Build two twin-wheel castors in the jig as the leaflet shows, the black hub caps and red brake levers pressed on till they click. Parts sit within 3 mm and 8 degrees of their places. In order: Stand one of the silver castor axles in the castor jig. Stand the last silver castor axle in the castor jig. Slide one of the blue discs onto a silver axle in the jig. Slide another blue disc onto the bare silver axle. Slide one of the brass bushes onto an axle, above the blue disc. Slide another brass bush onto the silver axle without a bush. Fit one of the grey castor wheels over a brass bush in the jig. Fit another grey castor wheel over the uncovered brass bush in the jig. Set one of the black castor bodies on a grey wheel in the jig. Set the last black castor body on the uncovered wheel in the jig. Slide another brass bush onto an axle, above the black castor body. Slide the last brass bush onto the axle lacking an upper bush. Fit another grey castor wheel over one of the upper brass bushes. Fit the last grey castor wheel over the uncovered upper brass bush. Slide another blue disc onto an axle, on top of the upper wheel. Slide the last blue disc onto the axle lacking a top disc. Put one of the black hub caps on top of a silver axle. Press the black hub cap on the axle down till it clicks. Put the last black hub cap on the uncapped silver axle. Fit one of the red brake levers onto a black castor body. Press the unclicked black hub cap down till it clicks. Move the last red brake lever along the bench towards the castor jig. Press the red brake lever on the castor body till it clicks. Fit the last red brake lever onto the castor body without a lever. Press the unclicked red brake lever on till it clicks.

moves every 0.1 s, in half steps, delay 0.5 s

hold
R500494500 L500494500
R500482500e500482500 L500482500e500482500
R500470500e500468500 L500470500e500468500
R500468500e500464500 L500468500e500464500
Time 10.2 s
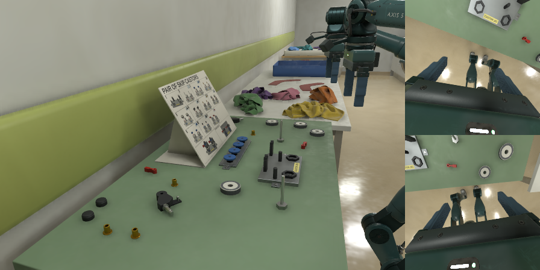C519 R613553528500600500522500597110e656510589 L593553445500600500523500597110e619509375

R500480500e500478500 L500480500e500478500
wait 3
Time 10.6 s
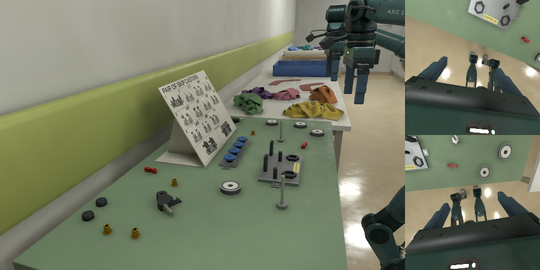C519 R613550528500600500522500597110e656509588 L593550445500600500523500597110e619508375

hold
hold
B505503499
B514509496
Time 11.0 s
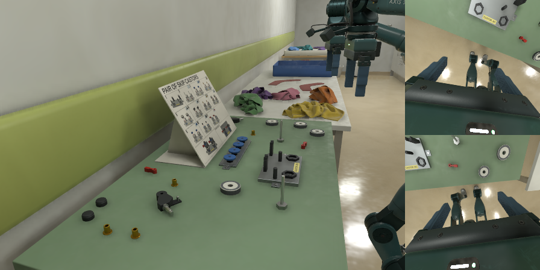C519 R613547528500600500522500597110e656504588 L593547445500600500523500597110e619502375

B525516492
B535522490
B544526488
B550530486
B555533484
B557535483
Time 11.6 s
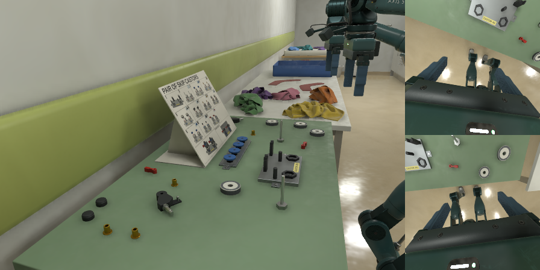C519 R611546528499600500523500597110e654504588 L591547445500600500523500597110e616503375

B559536483
B557535483
B554533484
B549529486
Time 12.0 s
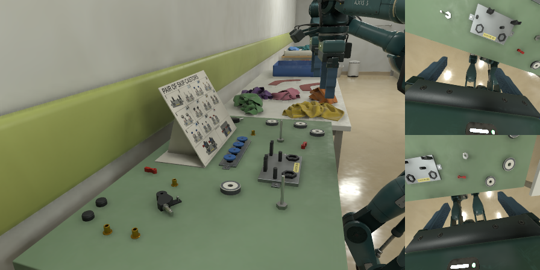C519 R594546525499600500526500597110e639504583 L571547442500600500527500596110e594503371

B542525488
B533520490
B523515493
B513508496
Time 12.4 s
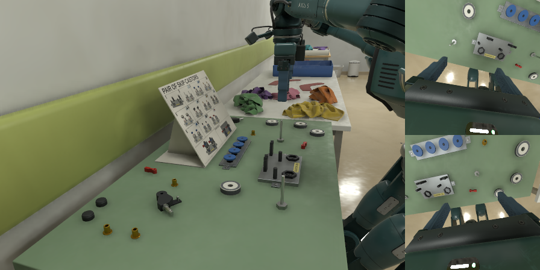C519 R569547521500600500531500595110e617504577 L542547440500600500531500595110e562503368

hold
hold
hold
hold
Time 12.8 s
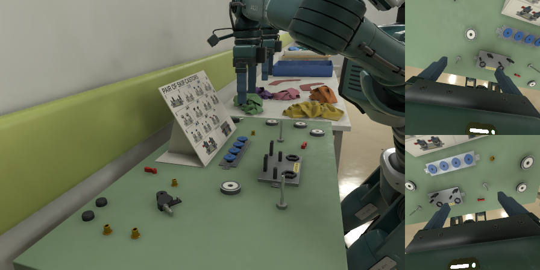C519 R550547520500600500534500594110e601504574 L521547440501600500535500594110e538503367

hold
hold
hold
R506510502500504500460 L506510494499504497460
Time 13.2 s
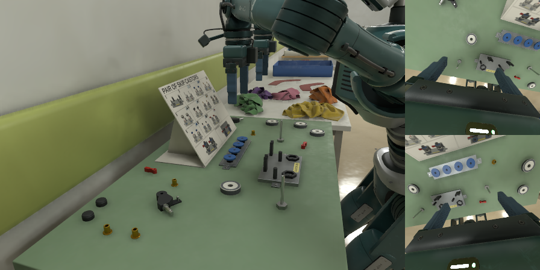C519 R548547520500600500535500594110e598504573 L517547440501600500535500594110e534503367

R513522506500510500460 L516524484499508496460
R522540511500518500460 L531546470496516492460
R531554514500526500460 L541564459495524490460
R537564516500532500460 L550578449492530487460
R539566517500536500460 L553584446490534486460
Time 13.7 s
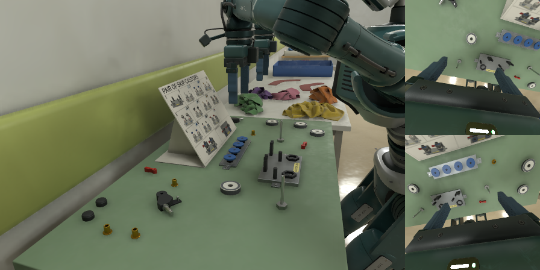C519 R548547520500600500535500594110e598504573 L517547440500600500535500594110e534503367

R539566517500536500460 L554584444490534486460
R538568519500536500463e534524519 L554584444490534486461e517534468
R538568519501536498500 L551578447489532488500
R539566517501536498500 L546572450489528490500
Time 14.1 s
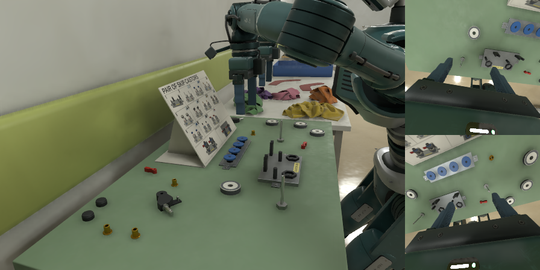C519 R552554522500600500546500589081e602508577 L523555434505600498545500589083e535508362

R537564516500534500500 L533554462492520491500
R535560516500532500500 L522534478496512494500
R525546512500522500500 L509514490
R516530507500514500500 L503504497
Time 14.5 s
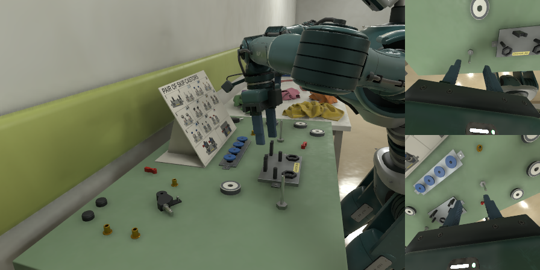C519 R559566525499600500565500576050e609514582 L533571424512599490563500578051e538516354

R508514502 L500500500500500500500
R504504501 L500500500
hold
hold
